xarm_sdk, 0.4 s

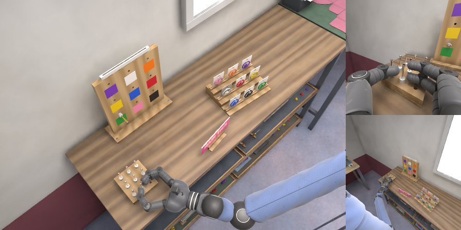R 696 105 58, 95 32 -7, 32 -95 1, 15, tips 0 -20 159, 15 18 160, -15 18 161. Base. Camera 340 300 1069, 37 -41 -83, -79 -61 -5
arm.set_servo_cartesian([695.6, 104.9, 57.9, 172.0, -86.2, 26.6])
arm.set_gripper_position(85)
arm.move_thumb(0.0, -19.7, 159.1)
arm.move_index(15.2, 17.8, 160.2)
arm.move_middle(-15.2, 18.2, 160.6)
base.move(0.0, 0.0, 0.0)

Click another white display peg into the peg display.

arm.set_servo_cartesian([695.6, 105.0, 58.0, 172.0, -86.2, 26.6])
arm.set_gripper_position(0)
arm.move_thumb(0.0, -11.5, 159.1)
arm.move_index(15.2, 9.5, 160.3)
arm.move_middle(-15.2, 8.3, 160.7)
base.move(-0.1, 0.0, 0.0)
